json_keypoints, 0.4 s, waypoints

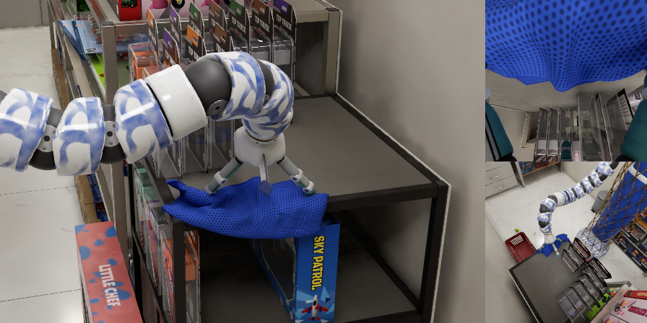R 729 -41 876, 9 59 -80, -79 54 30, 142, tips 0 -109 127, 95 55 129, -96 55 129. Camera 343 -1243 1472, 26 87 -41, 96 -29 1
{"arm": {"points": [717.8, -111.7, 972.1, 792.9, -84.6, 851.2, 665.4, 2.7, 900.4], "thumb": [0.0, -109.5, 126.9], "index": [94.7, 55.5, 128.9], "middle": [-95.5, 55.4, 128.6]}}

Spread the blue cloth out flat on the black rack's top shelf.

{"arm": {"points": [728.5, -139.2, 967.3, 798.7, -95.9, 848.3, 658.3, -32.6, 898.9], "thumb": [0.0, -109.5, 125.9], "index": [97.3, 52.0, 128.3], "middle": [-95.5, 55.4, 128.7]}}
